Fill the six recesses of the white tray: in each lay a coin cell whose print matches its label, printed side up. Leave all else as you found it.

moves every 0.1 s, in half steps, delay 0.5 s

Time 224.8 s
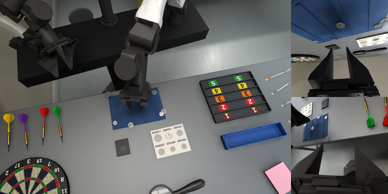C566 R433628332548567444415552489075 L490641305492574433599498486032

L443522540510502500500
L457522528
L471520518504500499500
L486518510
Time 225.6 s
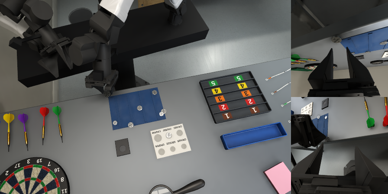C566 R433628332548567444415552490075 L465646323491581442599500484032

hold
hold
L502510498500494500500
L505516495500488500500
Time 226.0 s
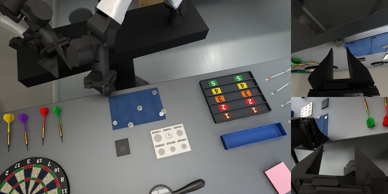C566 R433628332548567444415552490075 L464647323492581442599499485032

L504524499500488500500
L506526501500492498500
L506522501
L504516499500496498500
hold
L504512499
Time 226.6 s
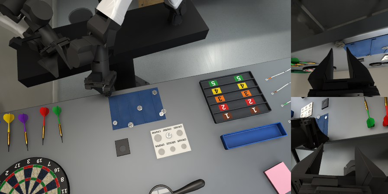C566 R433628332548567444415552489075 L465649322495581441600499490032

hold
hold
L502512500502500498497
hold
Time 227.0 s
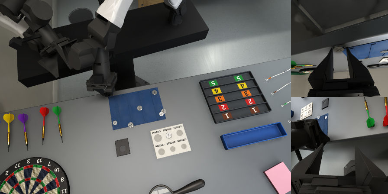C566 R433628332548567444415552490075 L465651322497581441600498492032

L502512500500500498497
L502512500
L504512501502498498497
hold
L502512502502500498497
hold
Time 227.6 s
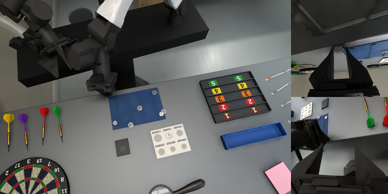C566 R433628332548567444415552490075 L465651322496581441600499492027

hold
L507486491498502500496
L515462478494502501508
L532448452491504503500
L549444429487504504500
L562454412485506504500
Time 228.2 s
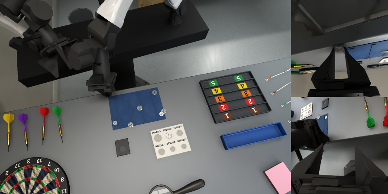C566 R433628332548567444415552490075 L465651322496581441600499492024

L569468407486506502500
L571474408488506502500
L573478408486506502500
L577488409488506502500
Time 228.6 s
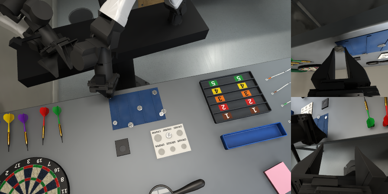C566 R433628332548567444415552489075 L471645315495578438600499490024

L580498413488506500500
L581506419490506500500
L580508425490506500500
L575508435490504500500
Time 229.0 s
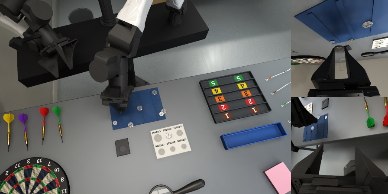C566 R433628332548567444415552490075 L485640298492572432599499487024

L567508445490504500500
L560510465492504501500
L551512482492502501500
L537516498494502501500
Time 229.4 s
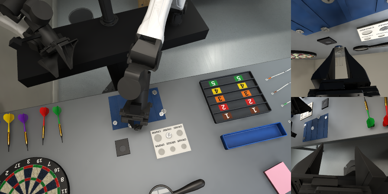C566 R433628332548567444415552490075 L500640283489568427599498483024

L525520510
L512512512498502500500
L505500507
hold
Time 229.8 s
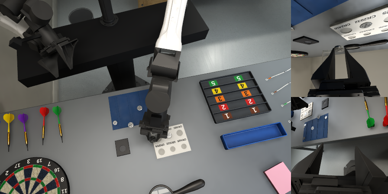C566 R433628332548567444415552490075 L511641275487563423598497481024

hold
hold
L498502502498502502500
L495514503500504502500
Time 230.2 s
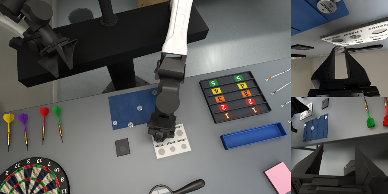C566 R433628332548567444415552489075 L514646277487563423598497481024

L499516504
L497512504500502502500
L501508504
L501504506500500502500
L503500507498500502500
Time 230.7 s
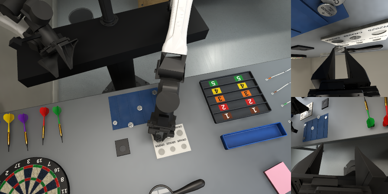C566 R433628332548567444415552490075 L514647278486563423598497480024

L501500508
L501498508
L503498509
hold
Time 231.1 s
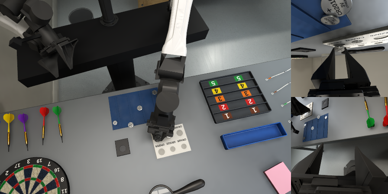C566 R433628332548567444415552490075 L514648278485562423598498479024

hold
hold
L500500500500500500500
hold
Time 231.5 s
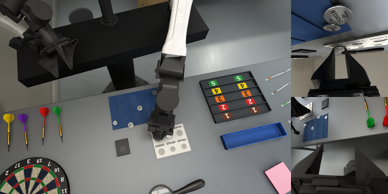C566 R433628332548567444415552489075 L514649279485561423598498479024

hold
hold
L500500500
hold
hold
hold
L500500500500500500510
L500500500500500500507
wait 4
L490478502502504498500
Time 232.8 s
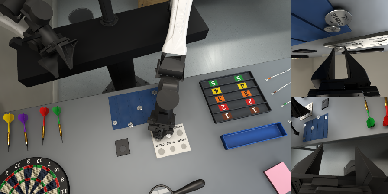C566 R433628332548567444415552489075 L514649280484561423598498479033

L475456504507510497500
L449448514515514494500
L421454524522516491493
L398464535526518490500
L389478538526520490500
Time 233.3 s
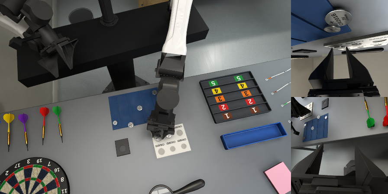C566 R433628332548567444415552490075 L513648280484562423598498478031

L393498538526518492500
L403514538526518492500
L414526535523516493500
L425528529521516495500
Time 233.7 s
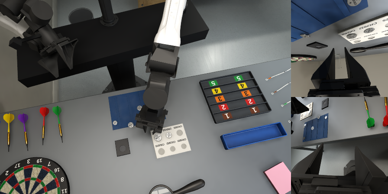C566 R433628332548567444415552489075 L500640284480572434595497468024

L446528520515512496500
L468524511509506495500
L485520508505504495500
L494516501503502496500
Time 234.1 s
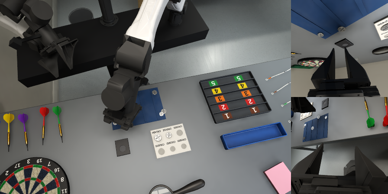C566 R433628332548567444415552490075 L481641291477582448590498457024

hold
L500508500502500498500
L500504500
hold
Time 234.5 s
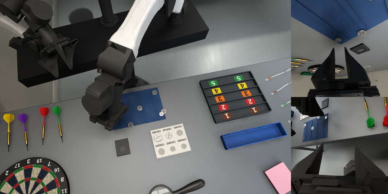C566 R433628332548567444415552490075 L474645293477586456587499452024

hold
L498516502
L496528501502502500500
L496536501
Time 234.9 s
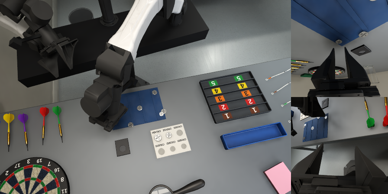C566 R433628332548567444415552489075 L474646293477587456587499451024

L495534503
L500528502502500500500
L500522502
L497516504
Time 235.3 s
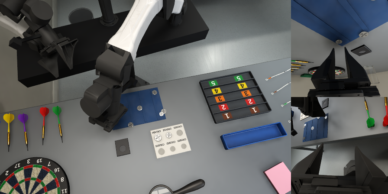C566 R433628332548567444415552489075 L474647293477587456587499451024

hold
hold
L499516504502500498497
L499516504502500500496
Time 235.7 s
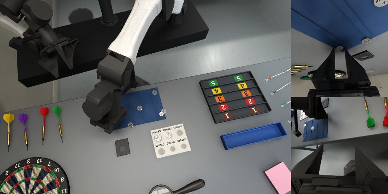C566 R433628332548567444415552489075 L474651293476587456587499451024

hold
L495516505504502501497
hold
L497514504504500501497
hold
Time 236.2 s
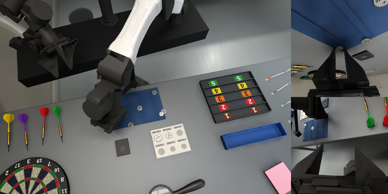C566 R433628332548567444415552490075 L474651293476587456587499451020

hold
hold
hold
L509490497498496500500
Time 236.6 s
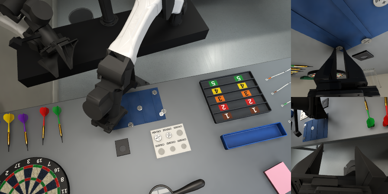C566 R433628332548567444415552489075 L474651293477587456587499451016

L524466486494492501500
L550452467487488504500
L573446446481482505500
L589450431479480507500
L596458428477480507500
L598470430479480507500
L599480436479480507500
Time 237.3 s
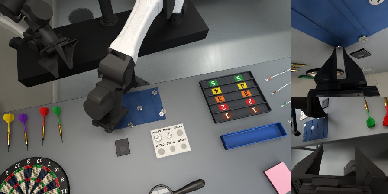C566 R433628332548567444415552490075 L478647290478585452589498455016

L598486440479480505500
L599494446481482505500
L594502456483484505500
L588506469485484504500
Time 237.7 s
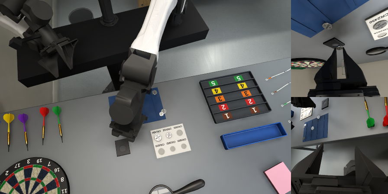C566 R433628332548567444415552489075 L495641277482577439595497468016

L577514485488484502500
L565516498490486500500
L542514506492490501500
L521508511491494503500
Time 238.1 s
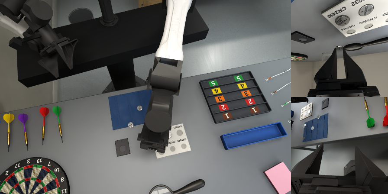C566 R433628332548567444415552489075 L516641266488568427598497481016

L509502509493498503500
L501498508495500503500
hold
hold
